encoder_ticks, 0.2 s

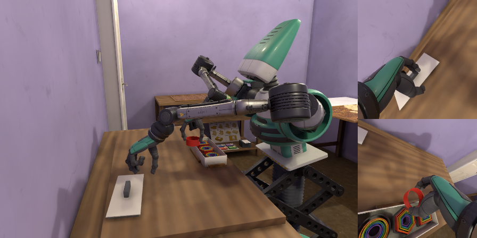R joints 142 25 -111 126 87 -91 130, 427 -54 924, 1 0 -100, 83 -56 1, 57, tips 15 11 124, 24 82 125, 6 83 125, -10 42 56, -22 41 51. L joints 132 45 -123 86 104 -44 11, 658 196 913, -1 0 -100, -90 43 1, 44, tips 15 -18 124, 24 -76 126, 6 -77 125, -10 -40 66, -22 -40 60. Torso joints 156. Base. Camera 681 980 1282, -18 -95 -24, -98 19 -3
3665,2328,784,3486,3036,1009,3523,57,15,11,124,24,82,125,6,83,125,-10,42,56,-22,41,51,3553,2560,650,3024,3236,1549,2173,44,15,-18,124,24,-76,126,6,-77,125,-10,-40,66,-22,-40,60,156,0,0,2048

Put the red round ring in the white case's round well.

3665,2232,822,3461,3115,978,3636,42,15,22,123,23,75,125,6,76,124,-10,42,56,-21,40,51,3541,2513,633,2950,3203,1547,2276,44,15,-18,124,24,-76,126,6,-77,125,-10,-40,66,-21,-40,60,156,0,0,2048
